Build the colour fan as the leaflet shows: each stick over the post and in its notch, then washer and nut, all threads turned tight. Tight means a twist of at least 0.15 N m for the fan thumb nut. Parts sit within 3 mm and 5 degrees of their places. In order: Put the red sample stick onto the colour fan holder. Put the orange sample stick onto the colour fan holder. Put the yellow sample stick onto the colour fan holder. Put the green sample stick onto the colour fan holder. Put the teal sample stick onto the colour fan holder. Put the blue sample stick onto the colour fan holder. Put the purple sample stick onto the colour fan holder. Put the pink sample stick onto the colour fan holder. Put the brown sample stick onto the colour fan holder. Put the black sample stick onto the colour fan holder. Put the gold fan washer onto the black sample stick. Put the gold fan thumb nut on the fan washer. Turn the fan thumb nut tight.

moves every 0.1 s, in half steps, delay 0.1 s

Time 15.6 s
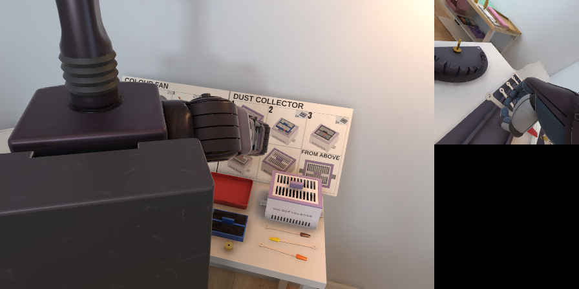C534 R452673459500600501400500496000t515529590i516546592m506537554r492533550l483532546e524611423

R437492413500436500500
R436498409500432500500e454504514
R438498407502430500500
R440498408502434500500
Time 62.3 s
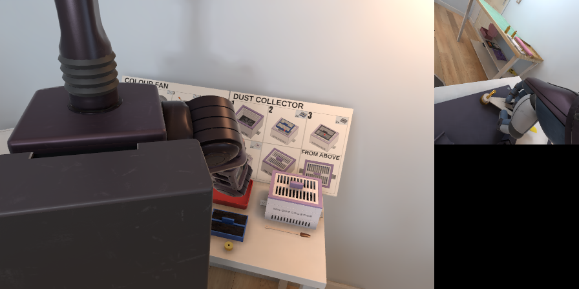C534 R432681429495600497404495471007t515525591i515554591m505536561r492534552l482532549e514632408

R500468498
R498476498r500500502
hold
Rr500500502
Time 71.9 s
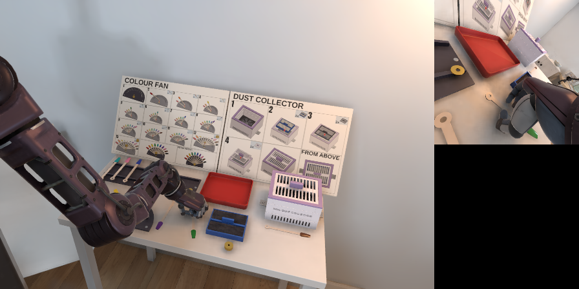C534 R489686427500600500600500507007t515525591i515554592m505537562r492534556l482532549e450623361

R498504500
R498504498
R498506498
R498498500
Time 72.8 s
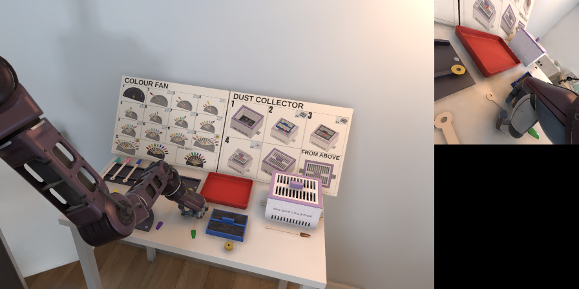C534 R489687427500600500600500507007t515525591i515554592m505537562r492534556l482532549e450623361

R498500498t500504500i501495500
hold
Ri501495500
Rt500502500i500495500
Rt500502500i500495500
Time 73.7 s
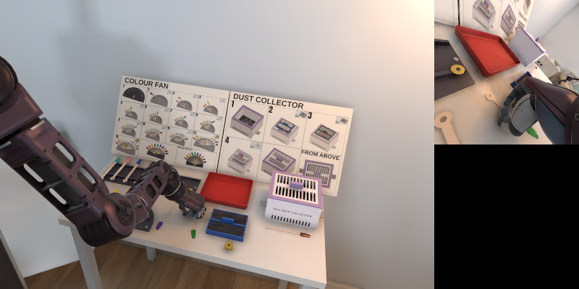C534 R489686427500600500600500507000t515529591i515546593m505537562r492534556l482532549e450623361

Rt501505496i501495496m500500497l501500498
Rt501506497i501494497r500500497l501501498
Rm500500497l501501498
Rr500500498l501500498
Rm500500497r500500498l500500498
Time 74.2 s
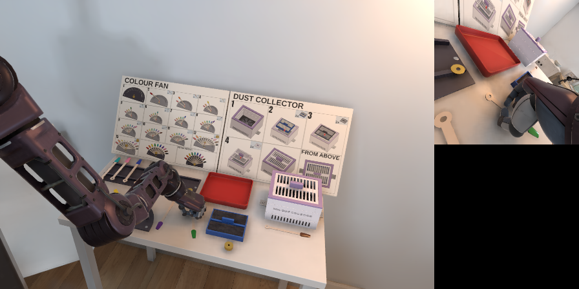C534 R489687427500600500600500507000t515529591i516545592m505537558r492534552l483533546e450623361

hold
Rm500500498r499500498l501499500
Ri501495497l501499500
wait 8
R498496500
R498490500
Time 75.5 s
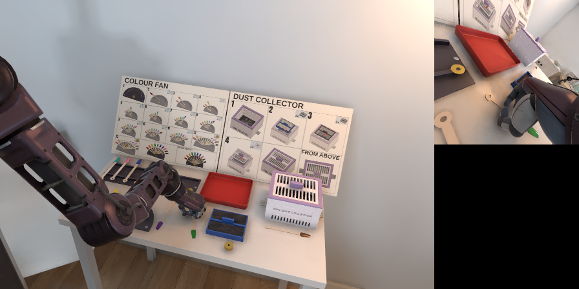C534 R489687427500600500600500507000t515529591i516545592m505537555r491534550l483532546e450623361

R498484500
R496480501
R498480498
R498480498
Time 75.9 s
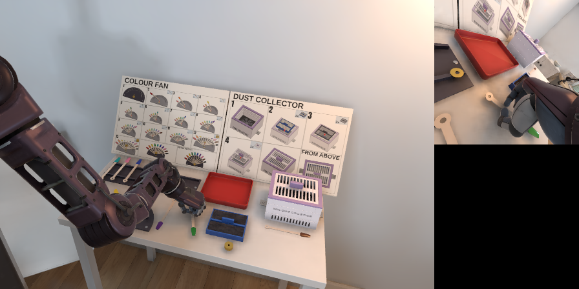C534 R489683427500600500600500507000t515529591i516545592m505537555r491534550l483532546e450622360

R498486500
hold
hold
hold
R494490501500488500500
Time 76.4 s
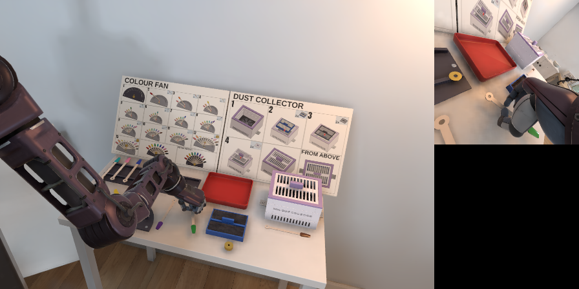C534 R489682427500600500600500507000t515529591i516545592m505537555r491534550l483532546e451622360

R489480504500476500500
R479468506500460500500
R468464511500448500500
R453466512500436500500e537466462
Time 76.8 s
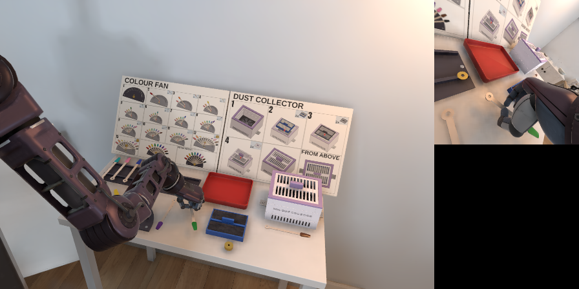C534 R487678428500600500598500521000t515529591i516545592m505537555r491534550l483532546e453620356

R444474514500430500500e542460465
R437480513500426500500
R437488513500426502500
R439494513498426502500
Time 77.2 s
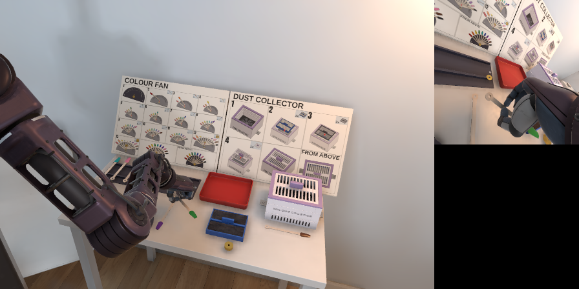C534 R476673431501600500575500567000t515529591i516545592m505537555r491534550l483532546e462611348

R443496512500428502500
R445498509500426502500
R448500507500426502500e559434529
R450500506498426500500e561426547
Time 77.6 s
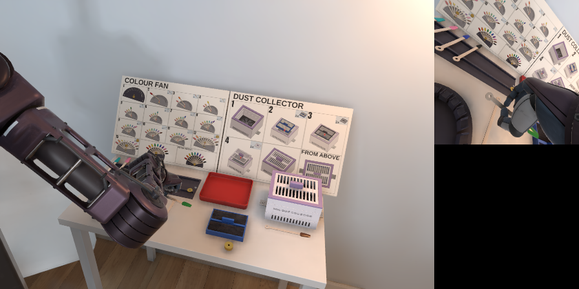C534 R465672433500600499534501594000t515529591i516545592m505537555r491534550l483532546e472601350

R454500505498426500500e558422562
R456500503500426502500e553418577
R457500501500428502500e544418587
R463500499498436500500e528436578
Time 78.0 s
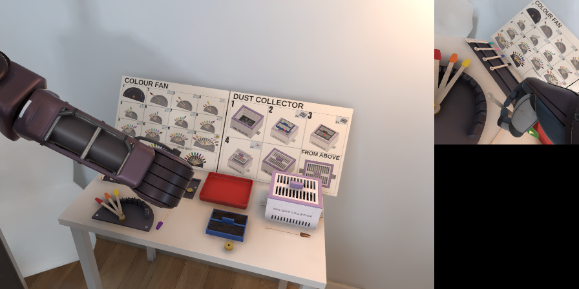C534 R457672433500600499485501599000t515529591i516545592m505537555r491534550l483532546e482586363

R469500498498442500500e512464559
R473498499498448500500e504482540
R475498499500450500500e501486536
R475498497500450500500e500494529
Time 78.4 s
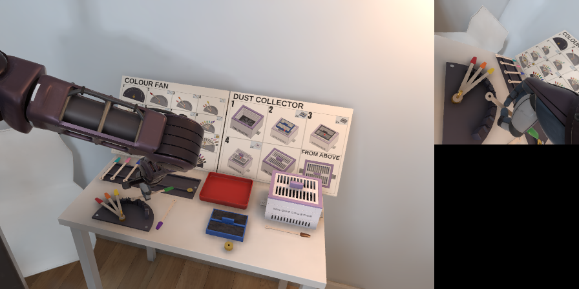C534 R451672433501600498449502586000t515529591i516545592m505537555r491534550l483532546e483582372

R475500497500448500500e493518506
R468498494500440500500e482550483
R462498492500432502500
R461498490500426502500
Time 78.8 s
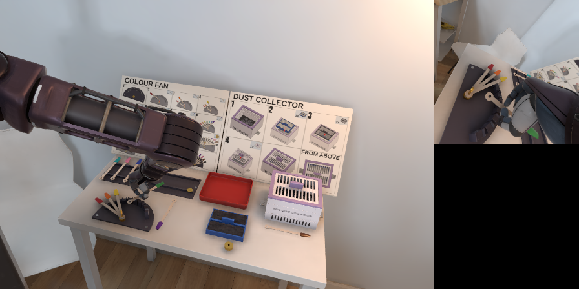C534 R446672432502600499421502562000t515529591i516545592m505537555r491534550l483532546e481588371

R463498491500426500500
R463498491500428498500
R463500489498432498500
R467500490498442500500
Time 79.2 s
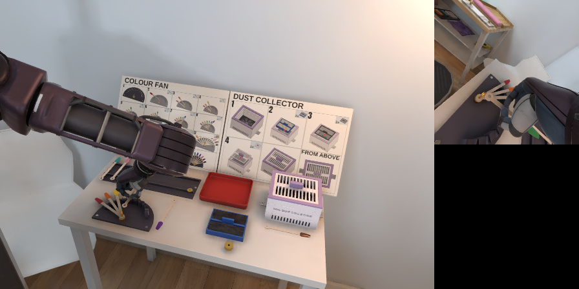C534 R439672430502600500401502517000t515529591i516545592m505537555r491534550l483532546e478591379

R472500493498456500500
R481506496500472500500
R489512496500486500500
hold
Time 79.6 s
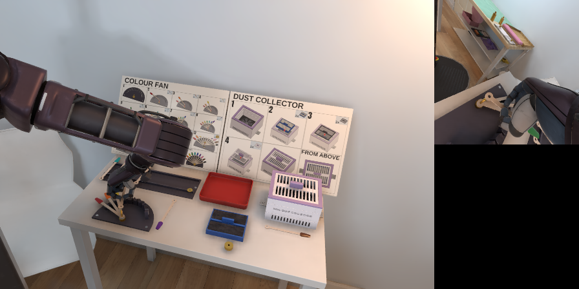C534 R435673429502600500401502490000t515529591i516545592m505537555r491534550l483532546e476592384

hold
hold
R498502500
R498506500498500500500
R498508500e496502511
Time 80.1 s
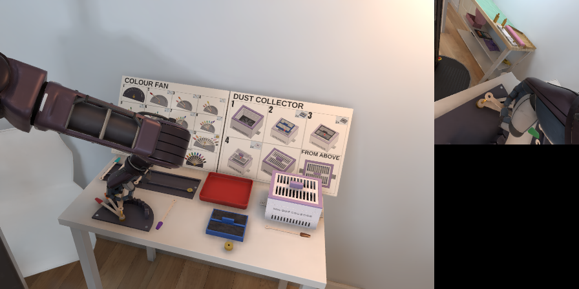C534 R435674429502600499401501489000t515529591i516545592m505537555r491534550l483532546e476593384

R498506500498500500500e498502509
R498506500
R498506498
R498510498
